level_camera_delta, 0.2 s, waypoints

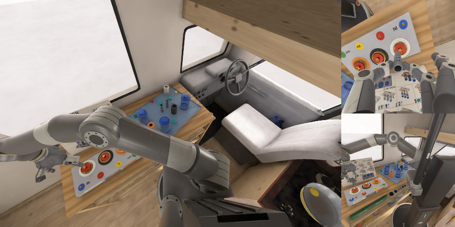R -559 687 120, 1 100 0, -99 1 -13, 19, tips 0 -23 176, 30 94 176, 0 19 178, -30 95 176. Base. Camera 897, 0 84 55, 100 0 0

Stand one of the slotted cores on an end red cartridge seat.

R492524494500500501485t500509497i500500500m500485495r500500500 B500500500
